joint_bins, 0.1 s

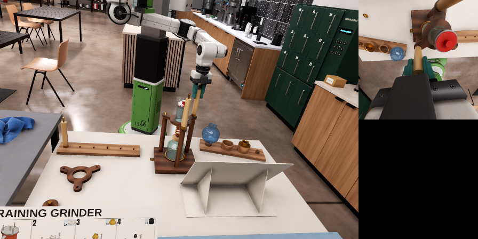R joints -132 84 96 89 -84 -84 5, 369 500 377, 0 0 -100, 61 -79 0, 25. Torso joints 604. Base. Camera 1464 766 818, -85 -26 -47, -37 92 15

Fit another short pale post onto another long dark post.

128 128 128 127 126 128 168 1 127 128 128 128
